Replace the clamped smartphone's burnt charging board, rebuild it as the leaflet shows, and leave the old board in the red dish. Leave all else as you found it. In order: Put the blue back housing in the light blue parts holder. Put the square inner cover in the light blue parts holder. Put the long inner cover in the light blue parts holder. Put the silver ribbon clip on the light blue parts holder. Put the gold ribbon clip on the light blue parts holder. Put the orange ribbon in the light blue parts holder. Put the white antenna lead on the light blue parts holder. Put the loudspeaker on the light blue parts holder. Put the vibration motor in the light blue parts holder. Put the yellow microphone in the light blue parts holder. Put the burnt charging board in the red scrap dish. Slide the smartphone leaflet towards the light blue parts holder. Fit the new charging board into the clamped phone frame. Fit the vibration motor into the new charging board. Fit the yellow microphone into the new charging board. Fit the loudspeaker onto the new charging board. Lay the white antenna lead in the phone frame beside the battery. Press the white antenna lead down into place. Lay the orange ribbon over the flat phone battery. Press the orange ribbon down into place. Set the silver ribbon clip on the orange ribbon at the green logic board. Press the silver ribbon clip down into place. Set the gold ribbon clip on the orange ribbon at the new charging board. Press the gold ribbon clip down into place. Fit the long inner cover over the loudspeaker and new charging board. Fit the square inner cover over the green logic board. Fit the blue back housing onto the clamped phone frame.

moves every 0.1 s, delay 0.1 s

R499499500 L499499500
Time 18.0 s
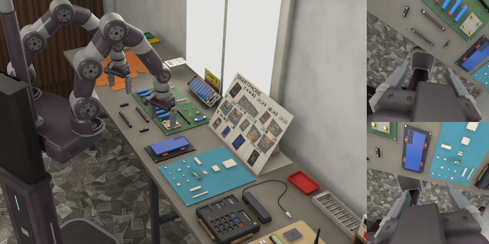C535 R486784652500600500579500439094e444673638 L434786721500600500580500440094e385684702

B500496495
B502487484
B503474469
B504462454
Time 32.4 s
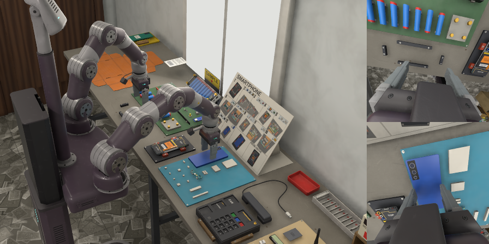C535 R535832663500600500549500413060e493734623 L456809732500600500546500411094e425703692

R482487511500472500500
R478495514500465500500
R476498515500462500500
R476499515500462500500
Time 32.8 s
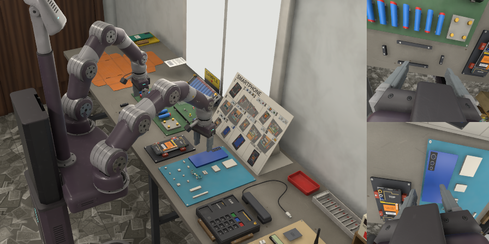C535 R528827668500600500578500438060e489731625 L456809732500600500546500411094e425703692

R476499515500462500500
R476499515500462500500
R476499515500462501500
R476499515500463501500
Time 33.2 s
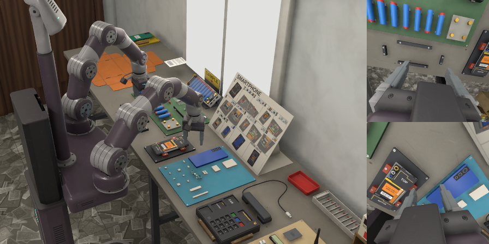C535 R516827676501600500600499500060e481731631 L456809732500600500546500411094e425703692

R477501515501467500500
R479504513501472500500
R484506509500484500500
R490507505500495500500
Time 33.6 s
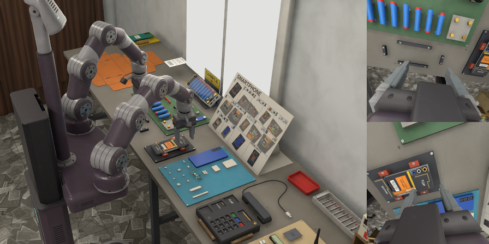C535 R507828683500600500589500545060e477732634 L456809732500600500546500411094e425703692

R495505501
hold
R500499499
hold
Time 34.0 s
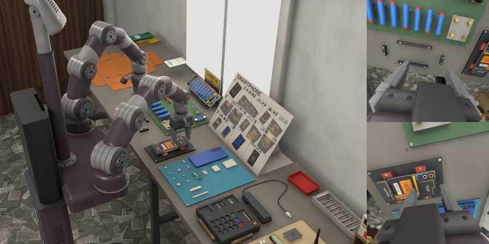C535 R505830684500600500589500546060e476733635 L456809732500600500546500411094e425703692

hold
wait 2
R499504499
R498508500500499500500
R498507500
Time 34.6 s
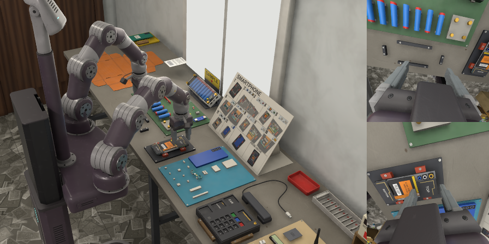C535 R505832684500600500589500546060e476734635 L456809732500600500546500411094e425703692

R499505500
R500503499
R500502498
hold
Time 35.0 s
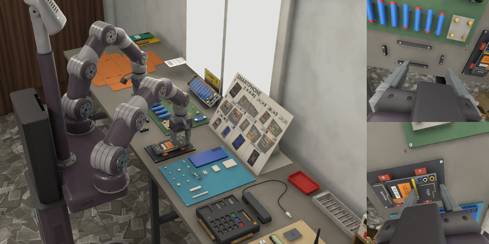C535 R504834685500600500588500547060e477736636 L456809732500600500546500411094e425703692

hold
R500501498500500500460
R500501498501500500460
R500501499501500500460
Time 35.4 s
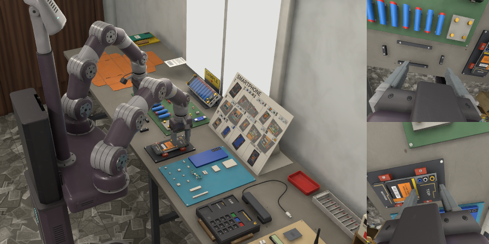C535 R504834685500600500588500547051e477736636 L456809732500600500546500411094e425704692

R500501499501500499490
R500501499501500499490
R500501499500500500490
hold
hold
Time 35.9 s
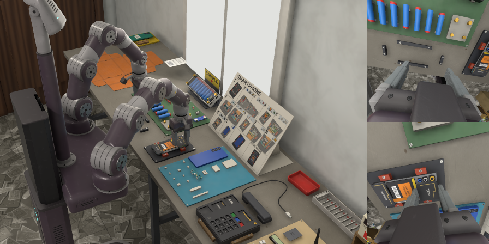C535 R504834685500600500588501547051e477736636 L456809732500600500546500411094e425704692

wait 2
R500499499
R500498499
R500495499
R500493499
R500489499
R501485499
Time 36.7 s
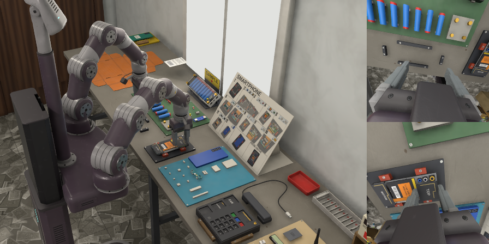C535 R504834685499600500588501547051e477735636 L456809732500600500546500411094e425704692

R503486494
R509485488
R519490477500500500500
R528496468
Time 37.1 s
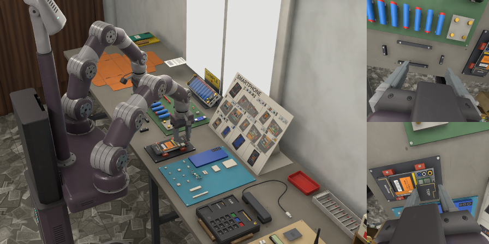C535 R507827682500600500588500547051e477731633 L456809732500600500546500411094e425703692

R532498463
R533499461
R534500462
R534500462
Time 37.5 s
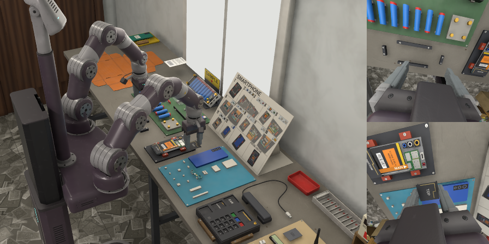C535 R520826667500600501588500547051e485727625 L456809732500600500546500411094e425703692

R534500462
R532501463
R527508468
R521515475
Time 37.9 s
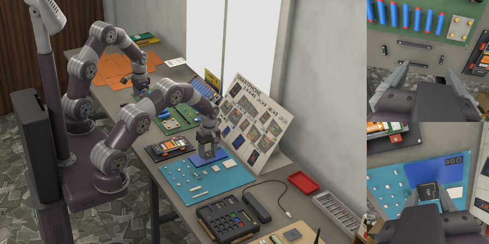C535 R537827649500600501588500547051e495728614 L456809732500600500546500411094e425703692

R513516485
R506513493
R501507497
hold
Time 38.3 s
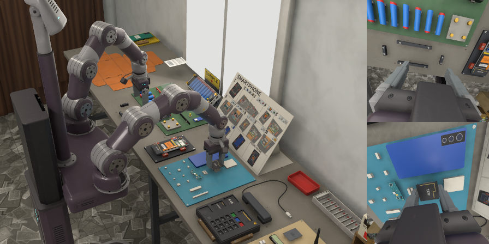C535 R542833643500600500588500547051e498731613 L456809732500600500546500411094e425703692

hold
hold
hold
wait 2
R500504499
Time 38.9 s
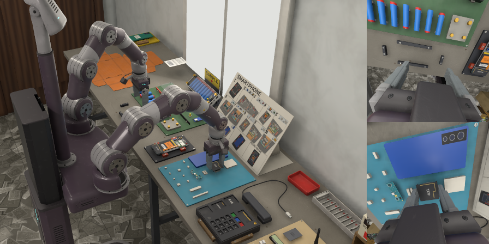C535 R542834643500600500588500547051e498732613 L456809732500600500546500411094e425703692

R500508498
R500507498
R499505499
R499504499
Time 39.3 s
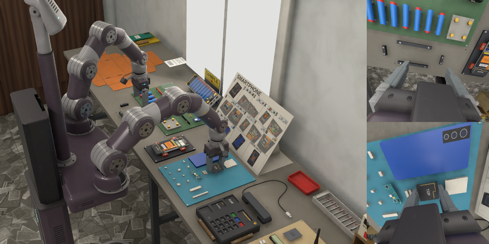C535 R542837643500600500588500547051e499734614 L456809732500600500546500411094e425703692

R499503499
hold
hold
R499501499500500500510
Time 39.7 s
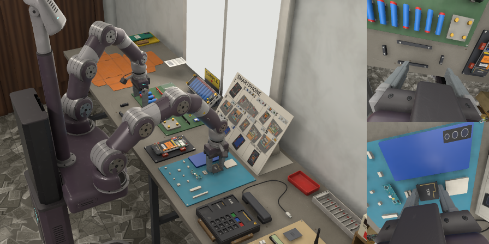C535 R542838643500600500588500547051e499734614 L456809732500600500546500411094e425704692

R499499499500500500507
R500494499
R500490499
R499493499
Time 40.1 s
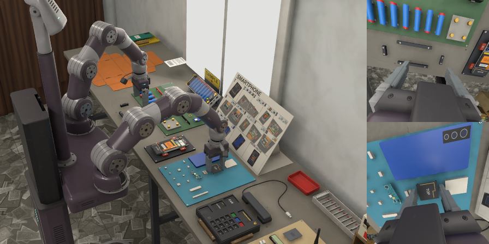C535 R542836643500600500588500547058e499733614 L456809732500600500546500411094e425704692

hold
hold
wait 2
R499493499500500500522
R498486499500501500500
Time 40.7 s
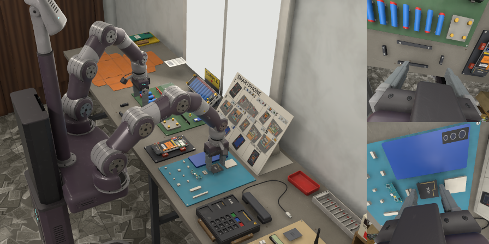C535 R542835643500600500588500547058e499732613 L456809732500600500546500411094e425703692

R492479503501506500500
R483477507500513500500
R469484513500522500500
R458493518500530500500
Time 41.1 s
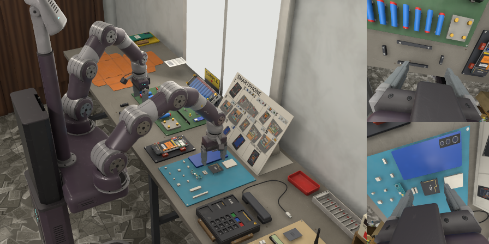C535 R538828645500600500593500538080e495726613 L456809732500600500546500411094e425703692

R454498519500533501500
R453499519500534501500
R453499520500534501500
R453499520500534501500
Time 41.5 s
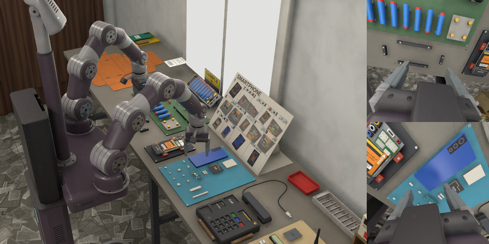C535 R516826655501600500599499483080e481719619 L456809732500600500546500411094e425704692

R453500519500534501500
R454499520501534500500
R454499520501534500500e477495515 Le500501500
R454500519500533501500
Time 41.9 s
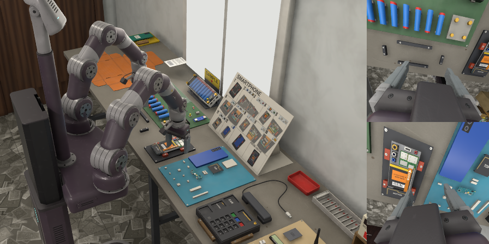C535 R496826664501600500577499436080e470717625 L456809732500600500546500411094e425704692

R459505517500528501500
R466509514501521501500
R478511509501511501500
R489511504
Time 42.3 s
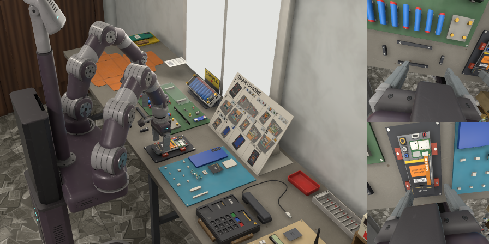C535 R480828672501600500548500412080e463719631 L456809732500600500546500411094e425704692

R496506501
hold
R499500499
hold
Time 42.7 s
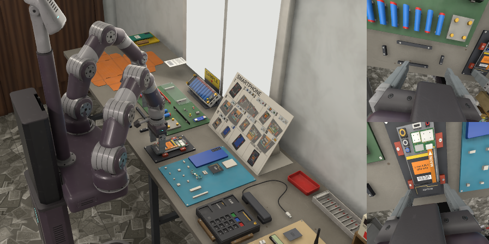C535 R478831673500600500547500412080e463720632 L456809732500600500546500411094e425704692

R499499499500501500500
hold
hold
hold
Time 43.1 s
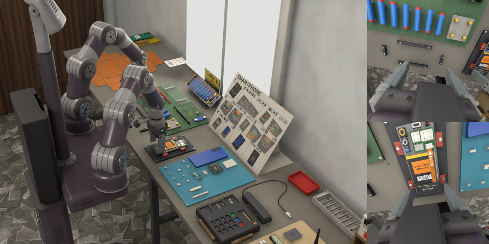C535 R478831673500600500546500411080e462720632 L456809732500600500546500411094e425704692

R500504499
R500508499
R500507499
R500505500
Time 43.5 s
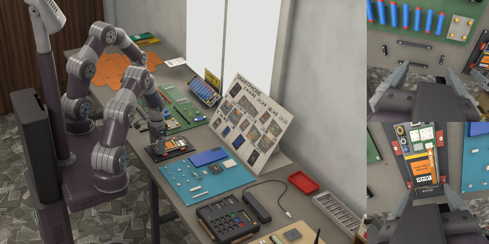C535 R478834673500600500546500411080e463722633 L456809732500600500546500411094e425704692

hold
R499501499
hold
hold
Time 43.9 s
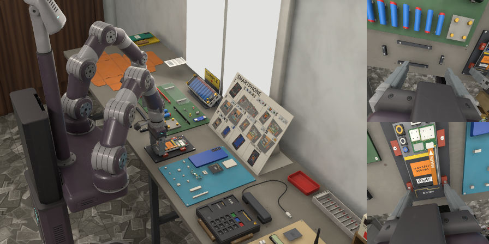C535 R478835673500600500546500411080e463722633 L456809732500600500546500411094e425704692

hold
R500499498500501500460
R500499498500501500460
R500499499500500500490
R500499499500500500490
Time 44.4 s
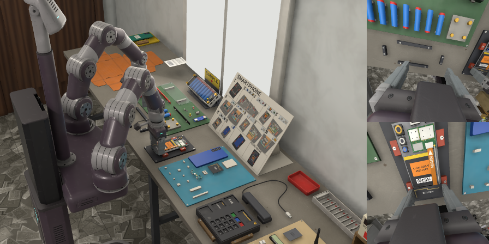C535 R478835673500600500546500411071e463722633 L456809732500600500546500411094e425704692

R500499499501500500490
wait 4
R500498499
R500496499
R500494499
R500492499
R499490498
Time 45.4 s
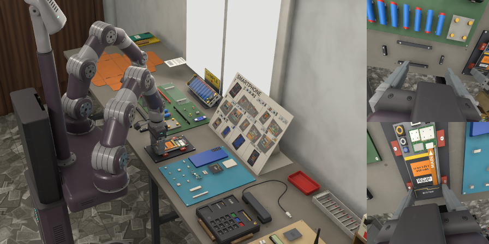C535 R478833673500600501546501411071e463721632 L456809732500600500546500411094e425704692

R500490498
R503485497
R507481494
R519485484
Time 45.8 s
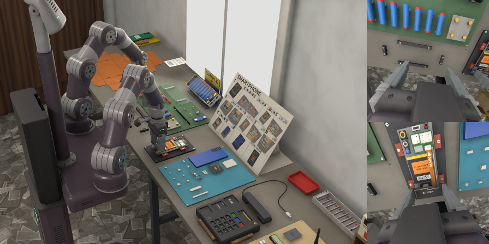C535 R479828672500600501546501411071e463718630 L456809732500600500546500411094e425704692

R531493475
R537498470
R539499470
R539500469
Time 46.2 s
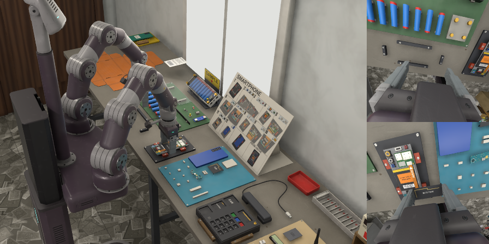C535 R493825662499600501546501411071e469715624 L456809732500600500546500411094e425704692

R539500469
R540500469
R540500469
R539500469
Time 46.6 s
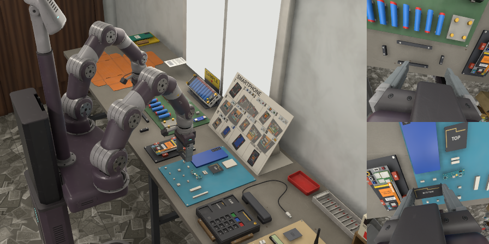C535 R513825647499600501546501411071e482715614 L456809732500600500546500411094e425704692

R539501469
R539501469
R540500469
R540501470499499499500
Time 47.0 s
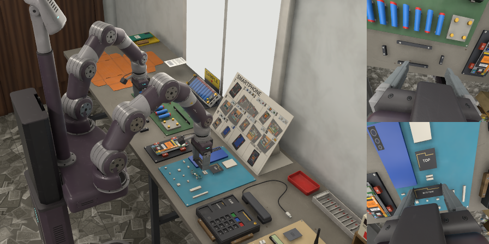C535 R528826635499600501546501411071e489716609 L456809732500600500546500411094e425704692

R538504471
R530513476
R521520483
R512519490
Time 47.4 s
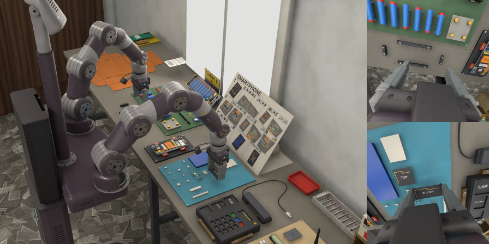C535 R543831623499600500547501412071e500724602 L456809732500600500546500411094e425704692

R506514495
R502508498
hold
hold
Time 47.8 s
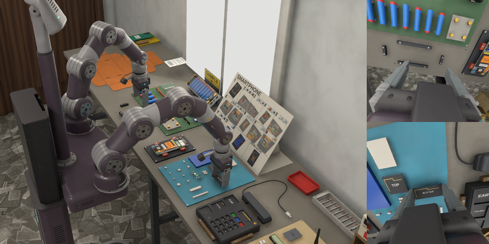C535 R545835622500600500547500412071e502727602 L456809732500600500546500411094e425704692

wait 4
R499499499
R499500499
R499504499
R499508500
R499507500
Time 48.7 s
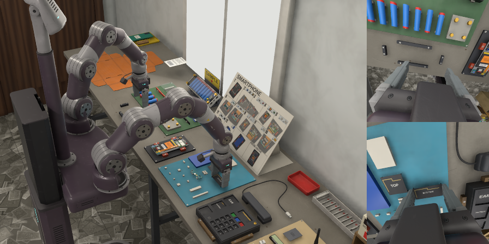C535 R545836622500600500547500412071e502727602 L456809732500600500546500411094e425704692

R499505499
R499504499
R499503499
R499504499
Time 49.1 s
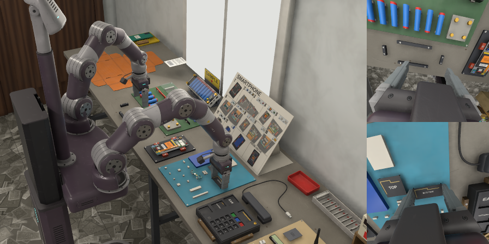C535 R545838622500600500547500412071e503729602 L456809732500600500546500411094e425704692

hold
hold
R499502499500501500510
R499499499500501500507
R499495499
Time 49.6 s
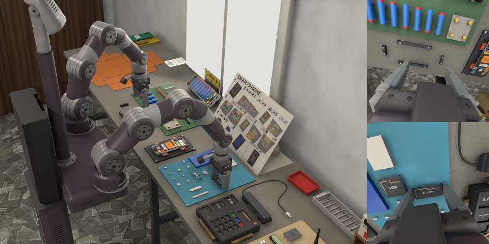C535 R545839622500600500546500411078e503729602 L456809732500600500546500411094e425704692

R499490499
R499492499
hold
hold
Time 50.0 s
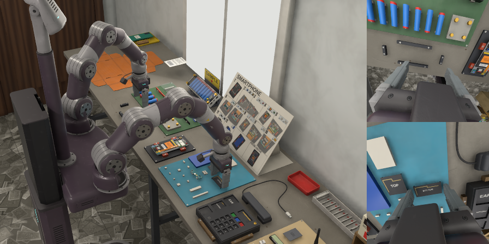C535 R545836622500600500546500411078e502727602 L456809732500600500546500411094e425704692

hold
hold
hold
R499492499500500500460
R499485501500500500460
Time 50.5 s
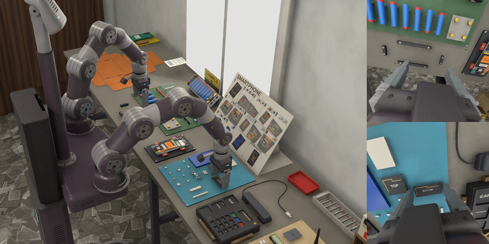C535 R545836622500600500546500411078e502728602 L456809732500600500546500411094e425704692

R495479507501500500460
R489476515501500499482
R481483526
R474493537501500498500
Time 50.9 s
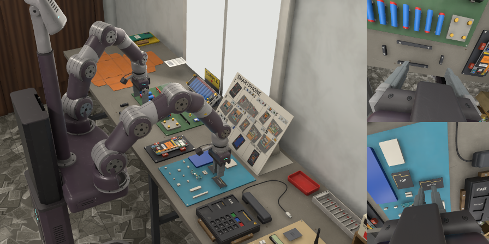C535 R542827627502600501546500411020e496721604 L456809732500600500546500411094e425704692

R471498541
R471498542502500498500
R470499541502500498500
R470499541502500498500
